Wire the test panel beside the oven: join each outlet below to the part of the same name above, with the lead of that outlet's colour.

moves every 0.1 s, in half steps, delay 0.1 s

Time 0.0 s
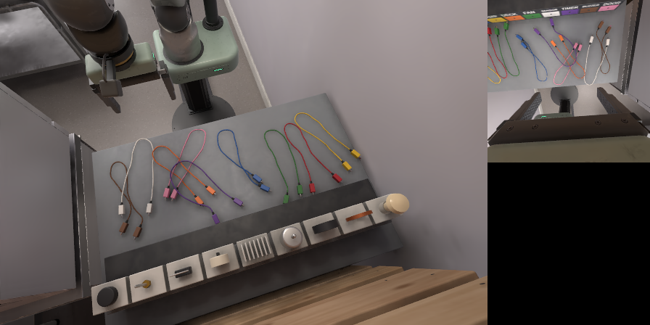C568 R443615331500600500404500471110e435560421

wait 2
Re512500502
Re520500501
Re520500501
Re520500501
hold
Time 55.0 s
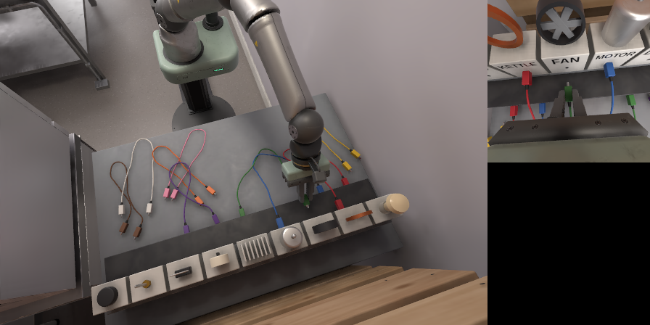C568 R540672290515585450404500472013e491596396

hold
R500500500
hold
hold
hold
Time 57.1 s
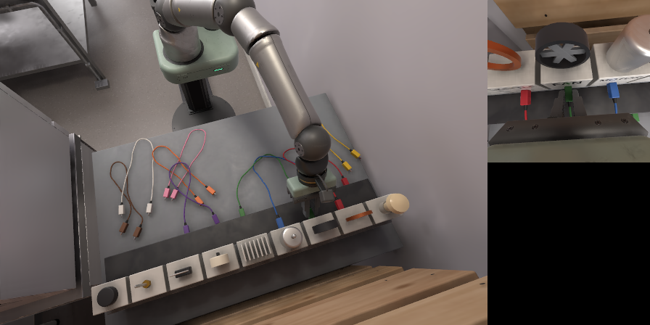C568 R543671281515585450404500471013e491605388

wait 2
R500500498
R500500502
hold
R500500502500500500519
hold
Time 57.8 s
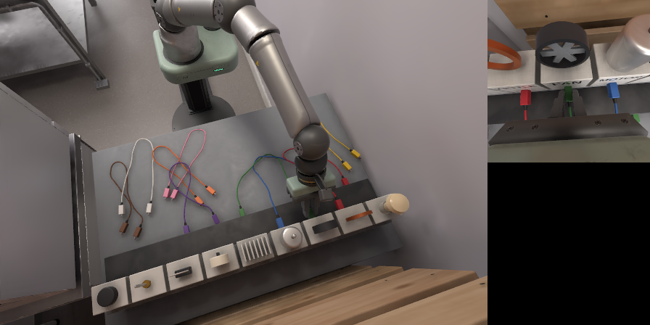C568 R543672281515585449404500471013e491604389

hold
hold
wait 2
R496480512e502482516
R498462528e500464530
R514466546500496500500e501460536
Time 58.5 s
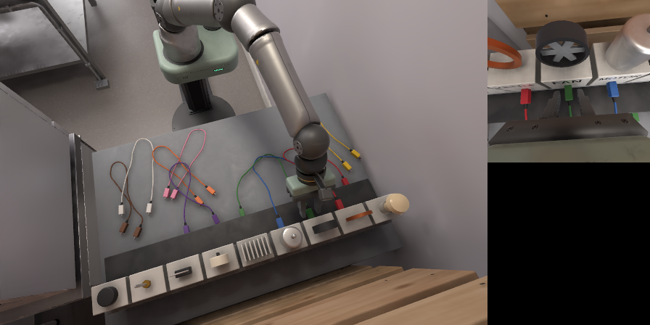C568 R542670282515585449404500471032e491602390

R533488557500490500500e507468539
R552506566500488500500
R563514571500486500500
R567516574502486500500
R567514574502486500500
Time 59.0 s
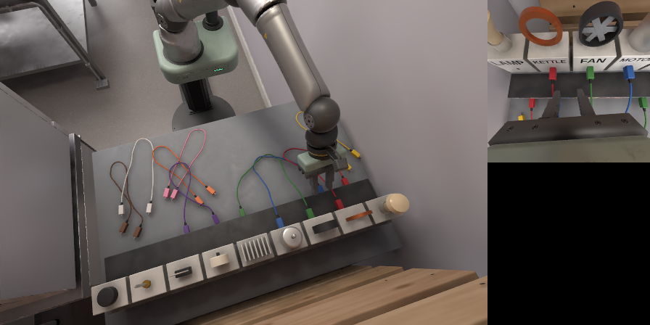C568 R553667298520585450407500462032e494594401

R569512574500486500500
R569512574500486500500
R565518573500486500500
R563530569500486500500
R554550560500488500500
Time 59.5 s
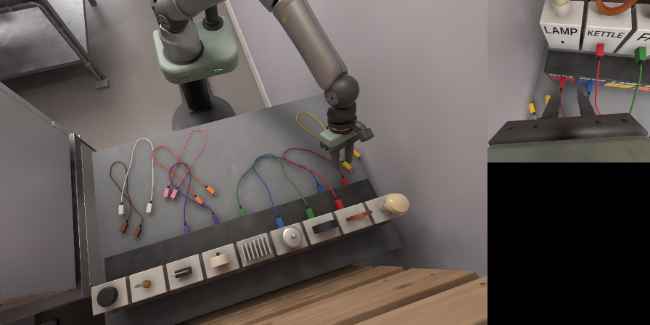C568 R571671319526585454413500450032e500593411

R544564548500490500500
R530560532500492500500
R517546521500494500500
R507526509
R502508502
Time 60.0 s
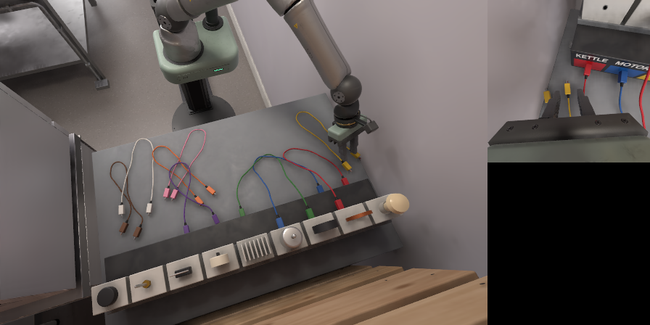C568 R582686330530585456418500443032e506598414

hold
hold
R505522491
R513542482
R512546484500498500500
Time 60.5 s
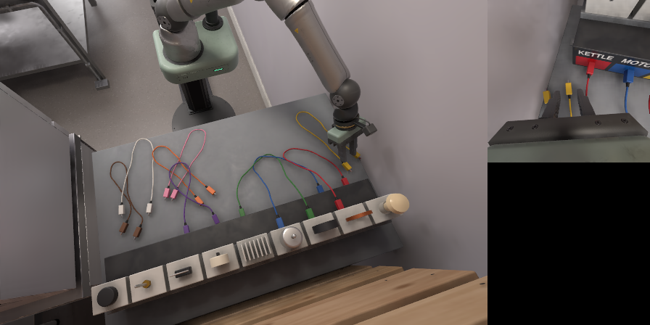C568 R583690330530585456418500443032e507600413

R508534489
R505528493
R505528495
R502516498
hold
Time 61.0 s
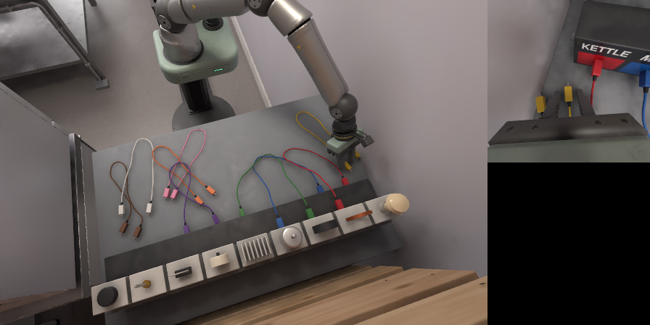C568 R585699327531585457419500442032e509608409

hold
R500500500500500500468
hold
hold
hold
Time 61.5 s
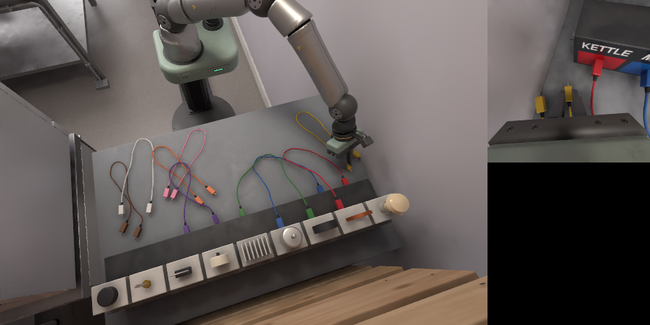C568 R585699327531585457419500442013e510608409

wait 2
R492474497500504500500
R483448494500506500500
R473426492500508500500
R463420489500512500500
R450422481500514500500
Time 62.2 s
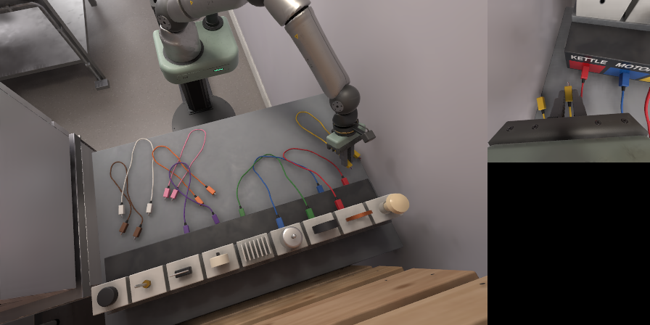C568 R580687325529585455416500446013e507602411

R433436473500516500500
R420458463500516500500
R413474460500516500500
R409486457500518502500
R409494457500518502500e478482495
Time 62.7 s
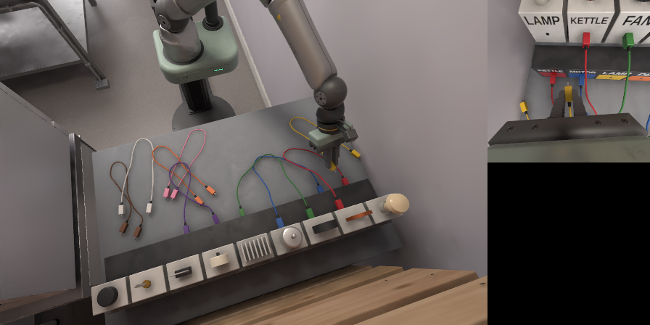C568 R560674317522584451409500460013e498590412

R417512460500516500500e484490488
R428528462500514500500e489500480
R456552470e501516476
R484570482500502500500e513530476
R492576487
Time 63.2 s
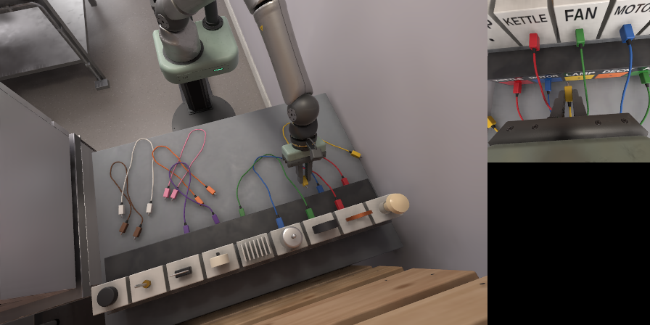C568 R542682307516585449404500470013e494589408

R488566486
R474542484
R466518485
R477502491
R492500497
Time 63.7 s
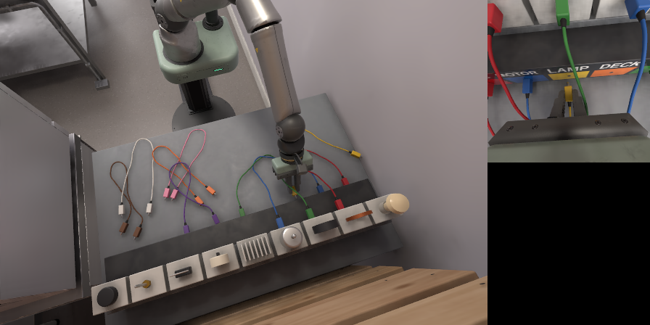C568 R536694303516584449404500471013e495594401

hold
hold
R503500492
R506500485502500500500
R506500483
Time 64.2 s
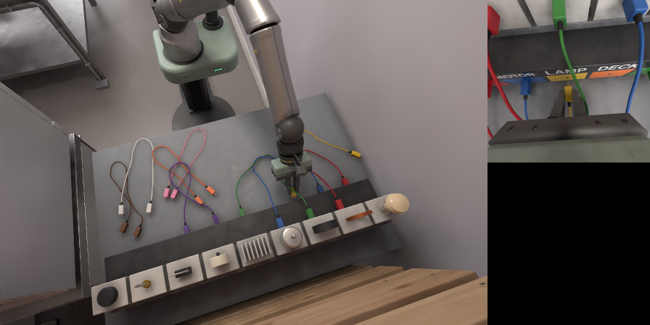C568 R536694302516585449404500471013e494595400

R506498487
R504500486
R504500484
R504502482
R504502482
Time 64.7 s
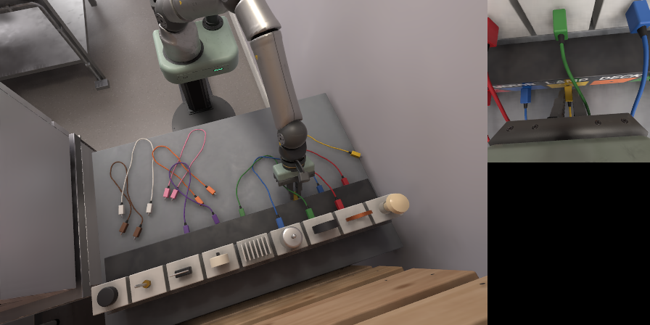C568 R537693298515585450404500471013e494597398

R504502484
R505502480
hold
R504502482
R504502488
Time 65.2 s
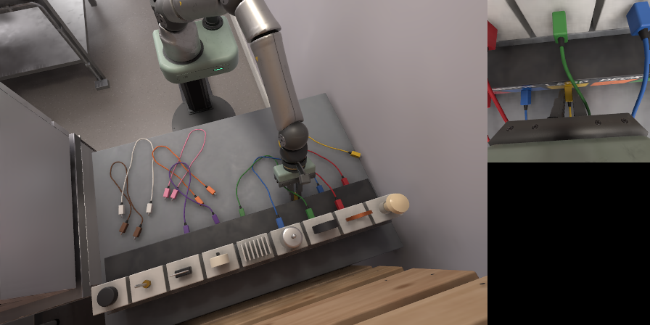C568 R538693298515586451404500471013e494598397

R503502492
R501502494
hold
hold
R500502498
R500502500
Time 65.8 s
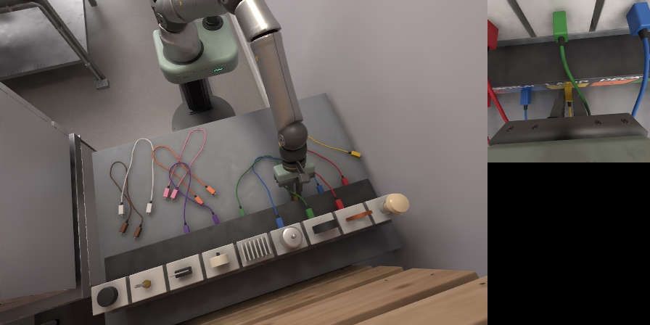C568 R538693298515585450404500471013e494598397

R500502502
R500502502500500500519
hold
hold
hold
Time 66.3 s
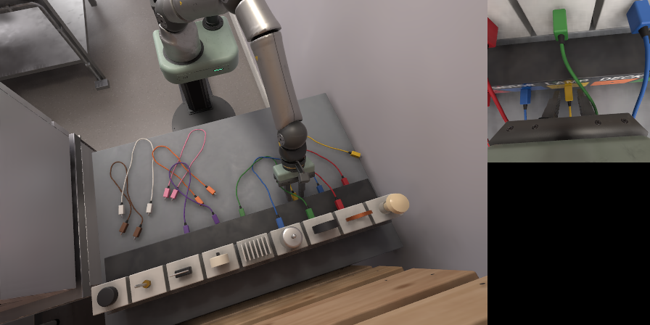C568 R537694298516585450404500470032e494598397

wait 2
R496478512
R493454523
R496432526500494500500
R503424521498486500500
R519424523498476498500
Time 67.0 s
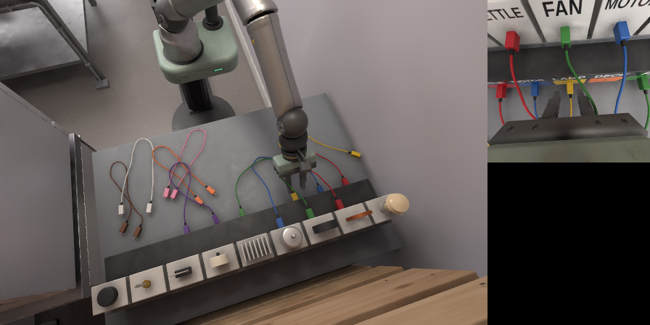C568 R537683302517585450406500467032e491591402

R538432529497468495500
R557460540497466495500
R572488552496464497500
R581506557496464497500
R581510557497464495500
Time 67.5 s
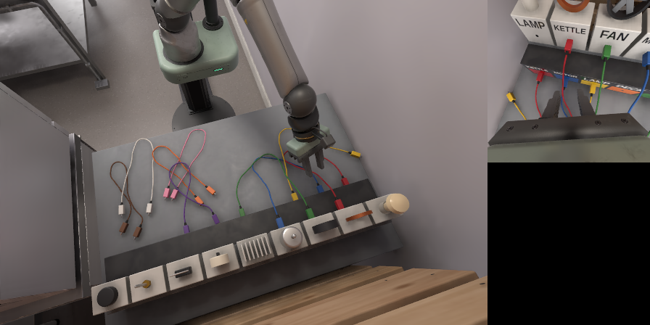C568 R551671313535582455420501440032e483582404

R581510557497464495500
R581510557497464495500
R579514555497464495500
R579524555497464495500
R576540553497464495500
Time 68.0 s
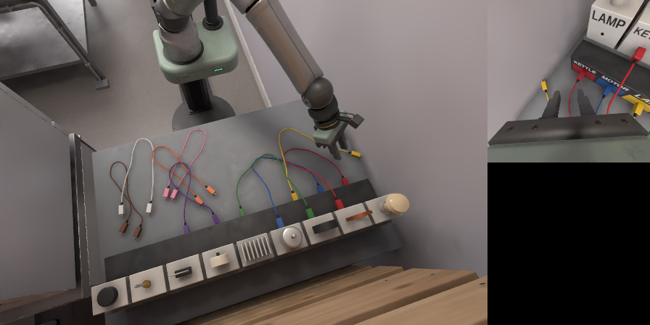C568 R573675329551579467445501416032e483584401

R568552550497466495500
R551552537497474495500
R535540525499484496500
R518524515500492498500
hold
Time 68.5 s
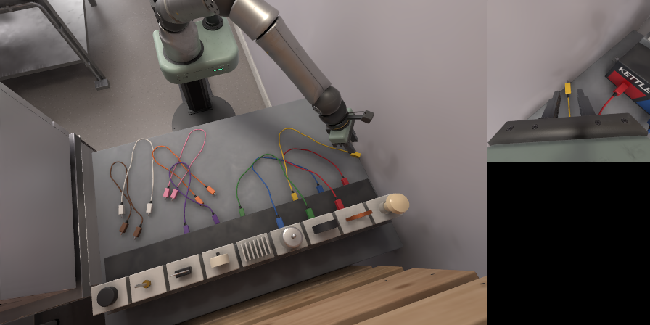C568 R588686339560577478466500406032e486594392

hold
hold
R508520497500500500495
R517540494500502500500
R517544492
R511534495
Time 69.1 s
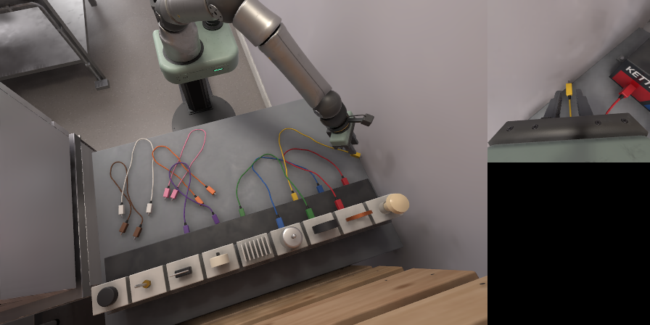C568 R590691339561577479466500406027e488599391

R508528497
R508526499
R504514499
hold
hold
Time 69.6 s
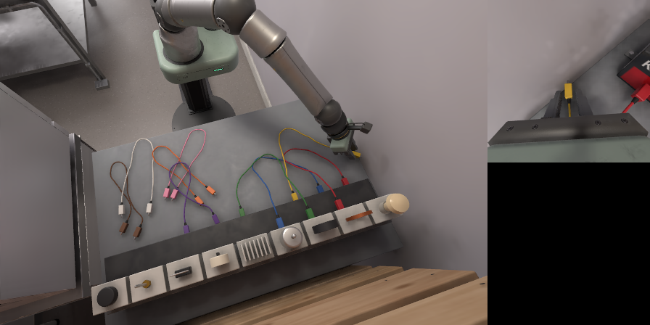C568 R593699338561577479466500406027e491604389

R500502500500502500473
hold
hold
R500500500
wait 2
R499474494500508500500
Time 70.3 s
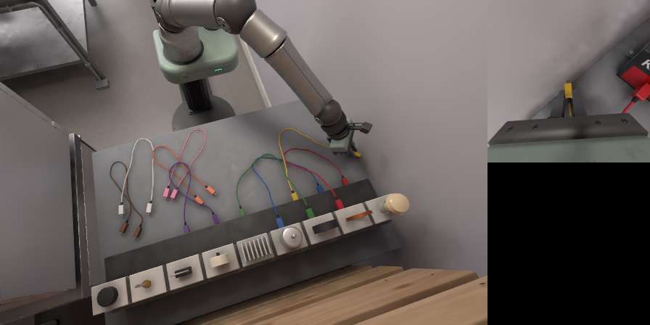C568 R593699338560577478465500406013e492604389

R500446488502516498500
R500426486503522496500
R496422481503526496500
R495426477505528497500
R492438471505530497500
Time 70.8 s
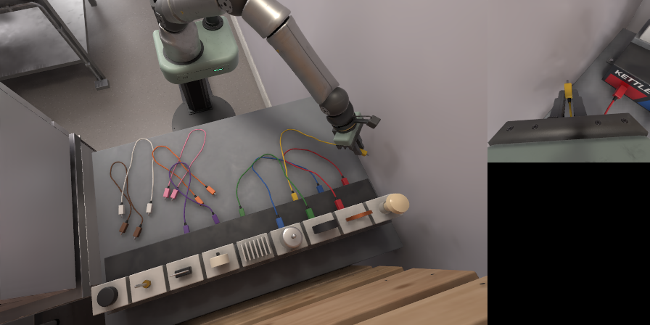C568 R592684335558576470451503413013e493596398

R489456464505532497500
R485468462503532496500
R482480457503534494500
R480488455505534495500
R480494453505534497500
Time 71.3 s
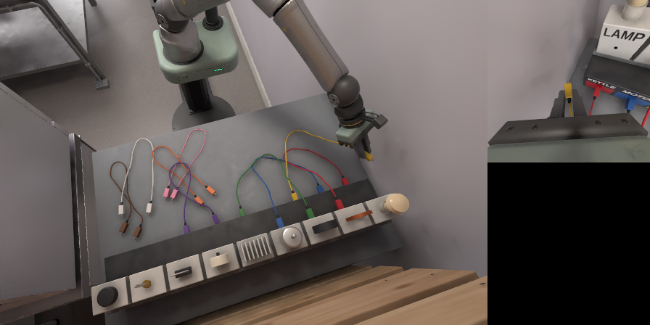C568 R588673325550575457427509432013e498593407

R480496451505534497500
R480496453505532495500
R478496453505532495500
R482498451503530496500
R491502450502524498500
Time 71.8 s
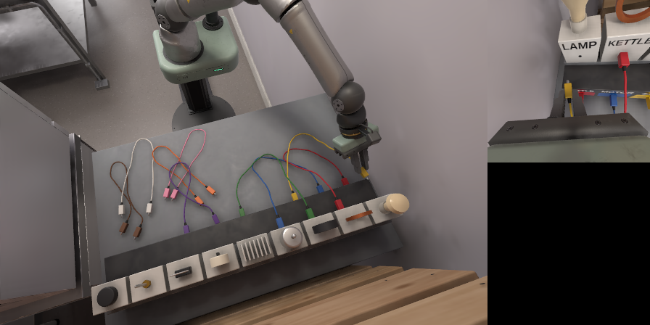C568 R583671312538576447410516459013e504600409

R498506453502516498500
R503508460500508498500
R505506476
hold
hold
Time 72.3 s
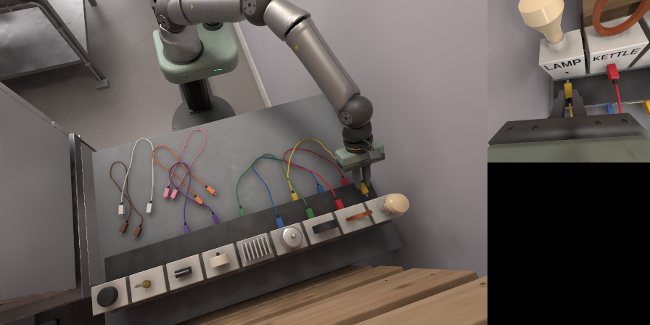C568 R582673301531576443406517471013e507610403

hold
R501494496
R503490490
R504494488
R503500490
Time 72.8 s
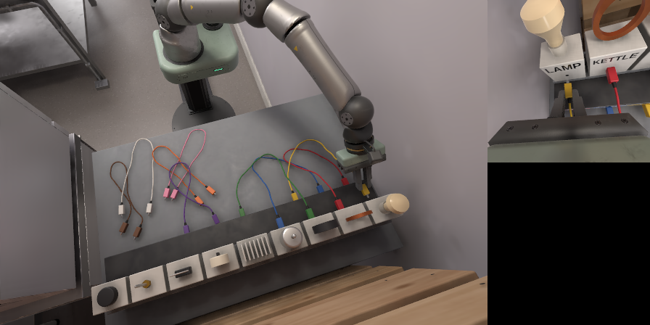C568 R583671300532576443406517471013e507611402

R501500490
R502500488
R504500488
R504500488
R504500484
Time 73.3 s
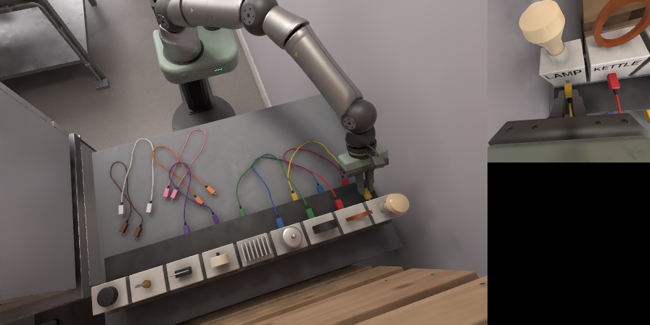C568 R583671297532576443406517471013e507614399

R504498482
R502498482
R502498486
R502500484
R502500486
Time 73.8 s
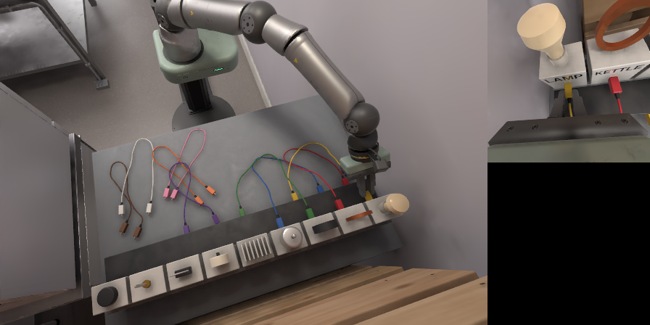C568 R584671295531577444406517471013e507618396

R501500492
R500500498
hold
hold
R500498500
